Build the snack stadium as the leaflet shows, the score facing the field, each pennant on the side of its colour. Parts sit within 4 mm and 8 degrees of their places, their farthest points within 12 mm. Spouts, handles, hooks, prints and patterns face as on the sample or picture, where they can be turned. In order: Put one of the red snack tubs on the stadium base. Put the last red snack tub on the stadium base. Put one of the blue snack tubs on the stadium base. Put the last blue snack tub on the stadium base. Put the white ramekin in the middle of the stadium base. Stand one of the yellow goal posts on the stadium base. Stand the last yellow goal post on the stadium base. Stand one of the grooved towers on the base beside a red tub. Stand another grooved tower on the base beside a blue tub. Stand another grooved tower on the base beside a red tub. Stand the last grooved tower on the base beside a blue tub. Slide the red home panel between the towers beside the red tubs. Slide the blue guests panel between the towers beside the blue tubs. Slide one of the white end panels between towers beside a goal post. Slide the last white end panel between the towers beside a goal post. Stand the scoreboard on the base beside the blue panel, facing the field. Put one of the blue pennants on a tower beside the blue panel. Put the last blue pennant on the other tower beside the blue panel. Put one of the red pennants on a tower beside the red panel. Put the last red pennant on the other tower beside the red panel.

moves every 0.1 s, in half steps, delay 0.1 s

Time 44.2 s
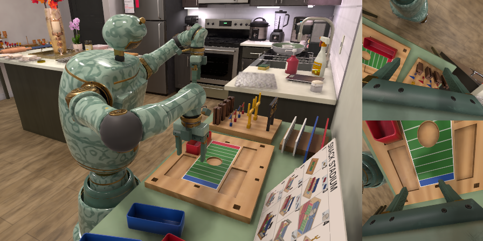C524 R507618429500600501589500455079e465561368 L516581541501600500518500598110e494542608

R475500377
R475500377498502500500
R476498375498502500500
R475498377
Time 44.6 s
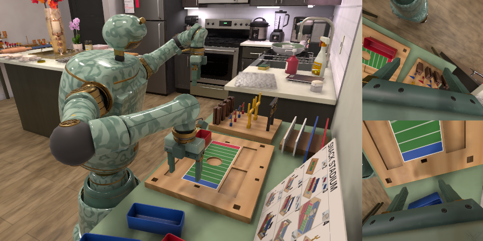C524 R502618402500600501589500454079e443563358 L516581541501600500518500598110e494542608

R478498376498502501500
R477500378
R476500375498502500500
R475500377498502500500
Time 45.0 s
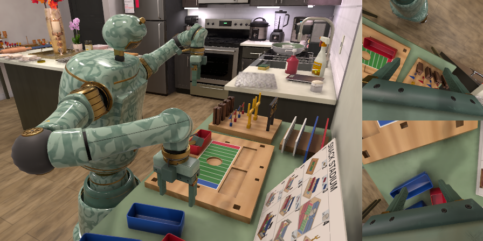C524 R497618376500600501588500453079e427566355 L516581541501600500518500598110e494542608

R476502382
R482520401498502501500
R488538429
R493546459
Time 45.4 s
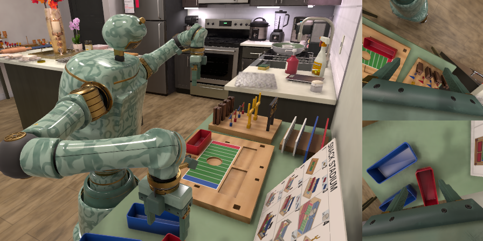C524 R492619352500600501587500451079e419568355 L516580541501600500518500598110e494542608

R495542485
R499524498
hold
R500500500
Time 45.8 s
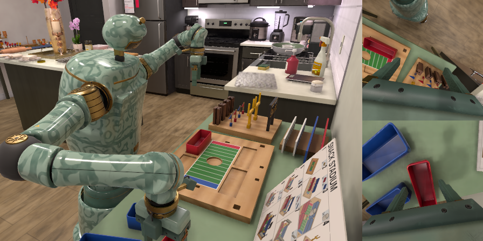C524 R491627347500600500587500451079e419569355 L516581541501600500518500598110e494542608

hold
R498502500
R500512502500502500500
R500524502500504500500
R500534500
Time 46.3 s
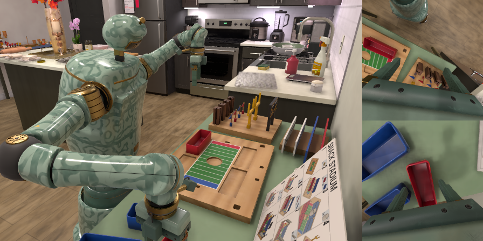C524 R491629347500600500587500451079e419569355 L516581541501600500518500598110e494542607

R500538500
R500530500
R500520500500500500476
R498510501
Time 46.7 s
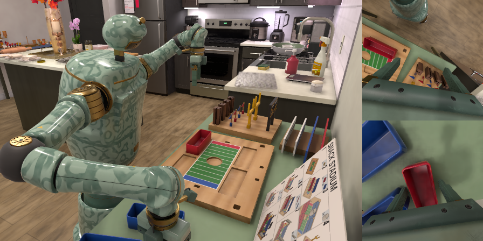C524 R492636347500600500586500450079e420570355 L516581541501600500518500598110e494542607

hold
R498500500
R500498500
R500482500
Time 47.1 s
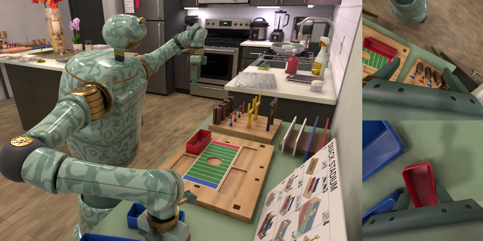C524 R491637347500600500586500450057e420570355 L516581541501600500518500598110e494542608

R500458500
R499432504
R500416516
R503430550
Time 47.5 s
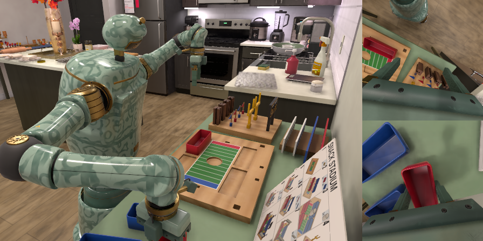C524 R492627348500600500586500450057e419569355 L516581541501600500518500598110e494542607

R507454584500498500500
R508478605
R510492615500498500500e525490498
R510498617502496500500e535484498
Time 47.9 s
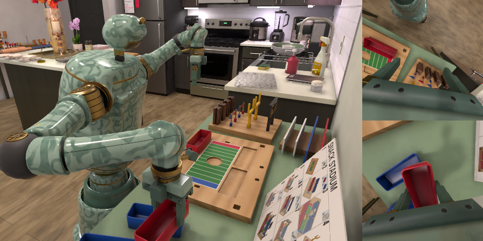C524 R493618366500600500587500451057e421568355 L516581541501600500518500598110e494542607

R510500615e545482502
R509500619502498500500
R510500617500498500500
R509500619
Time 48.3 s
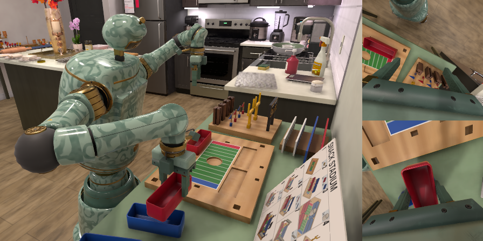C524 R495618391500600500588500452057e430565356 L516581541501600500518500598110e494542608

R510498617502496499500
R510500617
R510500617
R511500622502498500500e606486549
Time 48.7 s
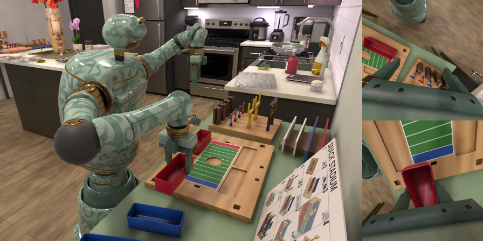C524 R498618416500600500589500454057e448562359 L516580541501600500518500598110e494542607

R509500619502496500500
R508502615
R508508607502498500500
R506524579
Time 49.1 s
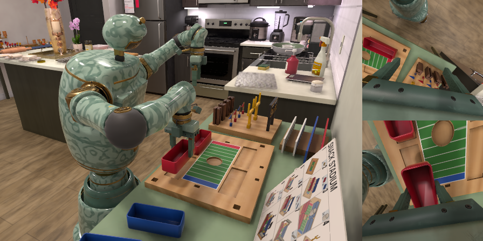C524 R500619441500600500590500456057e470560371 L516581541501600500518500598110e494542607

R505542550
R502546525
R500538510
R499522504
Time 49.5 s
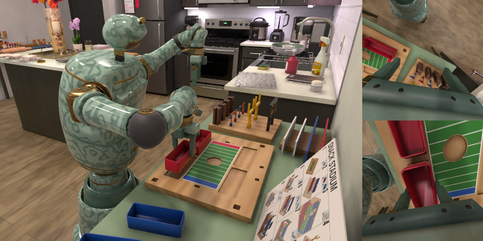C524 R501627450500600500590500456057e480565380 L516581541501600500518500598110e494542607

hold
hold
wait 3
R498496500
hold
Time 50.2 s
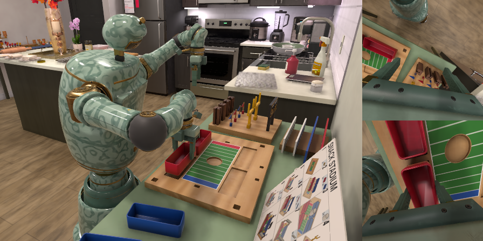C524 R501629450500600500590500456057e481566380 L516581541501600500518500598110e494542608

hold
hold
R500506502
R500512502498498501500
R500510500
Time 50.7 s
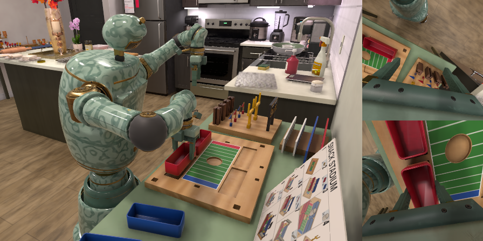C524 R501630450500600500590500456057e481567380 L516581541501600500518500598110e494542608

R500506500500500500500
R500506500
R500508500
R500510500
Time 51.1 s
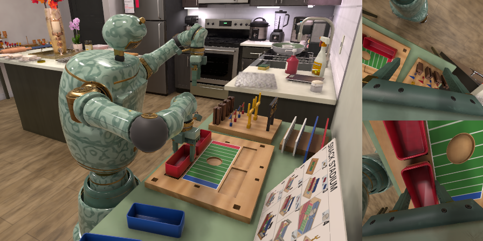C524 R501632450499600500590501457057e481568381 L516581541501600500518500598110e494542608

R498510500
R498508500
hold
hold
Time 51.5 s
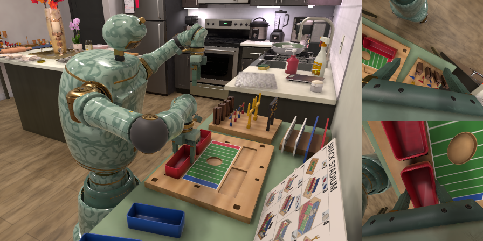C524 R501633450499600500590501457057e481569381 L516581541501600500518500598110e494542608

R498502500
R496502499
R496506499
R498508500
R498508500
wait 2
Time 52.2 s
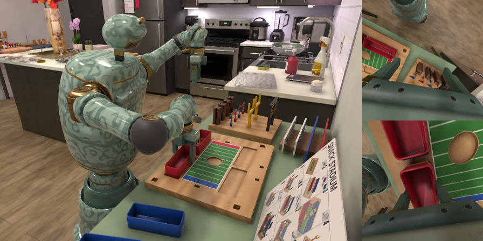C524 R501634450499600500590501457057e481569381 L516581541501600500518500598110e494542608

hold
R499502498
R499502496
R499506496
R500508498
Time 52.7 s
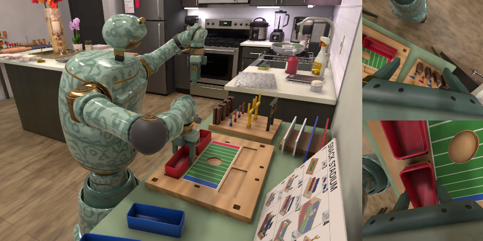C524 R500634450499600500590501457057e481569381 L516581541501600500518500598110e494542608

R500508500
hold
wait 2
R498496500
R498490500498500500500
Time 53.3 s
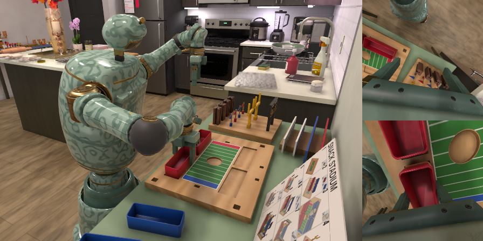C524 R501635450499600500590501457057e481570381 L516581541501600500518500598110e494542607

R498484500496500501500
R498484500495500503500
R498490500
hold
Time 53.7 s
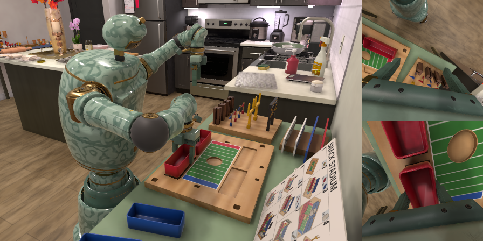C524 R500633450498600498590500456057e482568381 L516580541501600500518500598110e494542608

hold
R498504500
R500510500498500500500
R500512500
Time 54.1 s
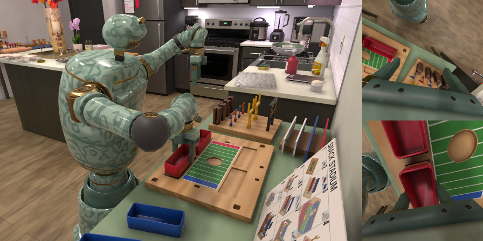C524 R500633450498600497590500457057e482568382 L516581541501600500518500598110e494542608

R498510500
R498510500
R498512500
hold
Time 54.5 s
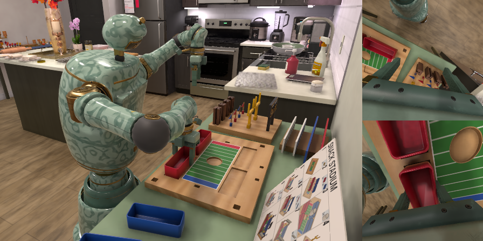C524 R500636449498600497590500457057e482569382 L516581541501600500518500598110e494542608

hold
hold
R500500500500500500514
hold
hold
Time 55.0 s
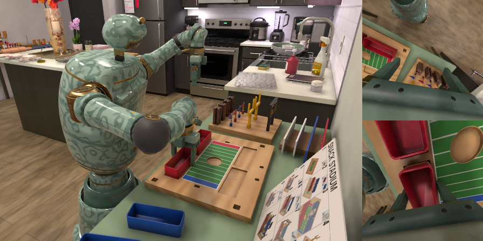C524 R500636449498600497590501457071e482569382 L516581541501600500518500598110e494542608

hold
R500496500
R500482502
R498462501
R498446500
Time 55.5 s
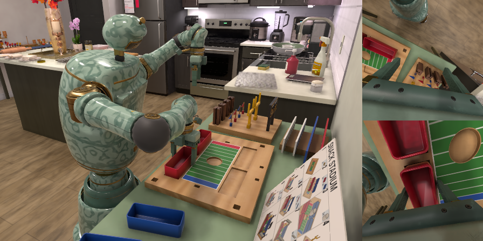C524 R500633450498600497590500457071e482568382 L516581541501600500518500598110e494542608

R496440493500502500508
R489452458500514498500
R484468420500528498500
R477482396500536498500
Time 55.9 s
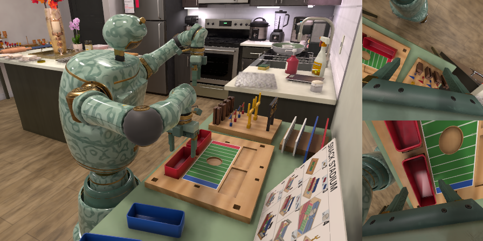C524 R499623444499600497587499450079e478562378 L516581541501600500518500598110e494542608

R471490386500540500500
R468494384500540500500
R466496383500540500500
R461496384498540500500
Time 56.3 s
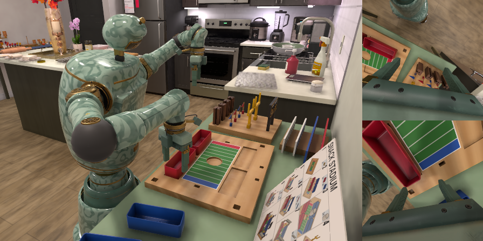C524 R493620419499600499569500427079e455563362 L516581541501600500518500598110e494542608

R457496387498538500500
R445496391498538500500
R438496395498538500500
R431494400500540500500
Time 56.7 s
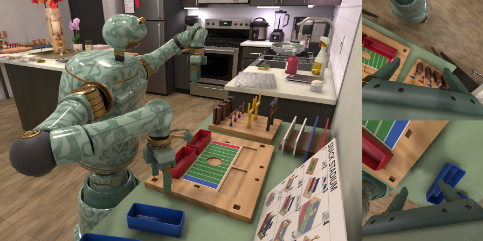C524 R483619396499600499545499411079e427566355 L516581541501600500518500598110e494542608

R426494403500540500500
R427496401498540500500e388528523
R430496397500540500500e404528531
R438496397500540500500e427518530
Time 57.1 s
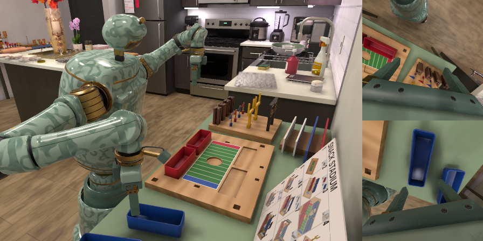C524 R468618375500600500517500401079e400572359 L516580541501600500518500598110e494542608

R446498397500540502500e443508526
R458518414500532502500e463506518
R469538437498524501500e472510514
R483544465
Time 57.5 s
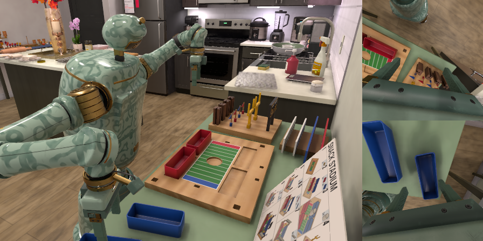C524 R458621355500600501491501400079e387575364 L516581541501600500518500598110e494542608

R494538488498504500500
R499524498
hold
hold
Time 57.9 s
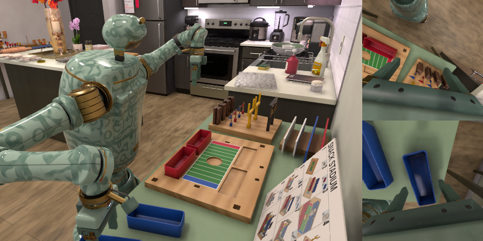C524 R456627352500600500487500401079e385577365 L516581541501600500518500598110e494542608

hold
R502512500500500502500
R504528501
R503538503
R501540502
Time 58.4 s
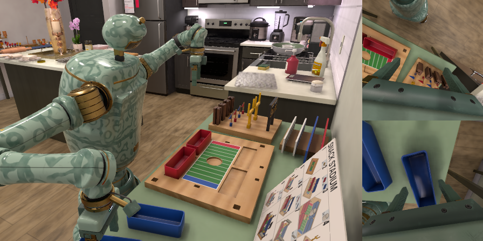C524 R457630352499600499487499401079e385577365 L516581541501600500518500598110e494542608

R500534500e502512499
R500524500500498500476
R500512500
R498502501500500500500
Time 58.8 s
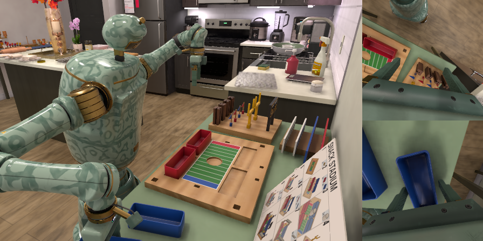C524 R457638352499600499488499401072e386579365 L516581541501600500518500598110e494542608

hold
R500496500
R500480500
R500456500
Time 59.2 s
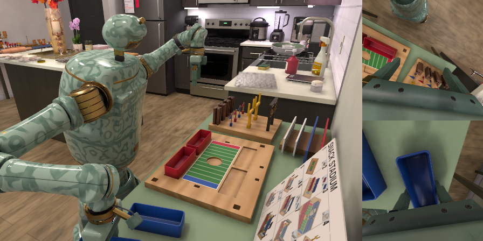C524 R457638352499600500488499401057e386579365 L516581541501600500518500598110e494542608

R503428505500498500500
R513412513500494500500e519486490
R543430537500482500500
R575460559500470500500
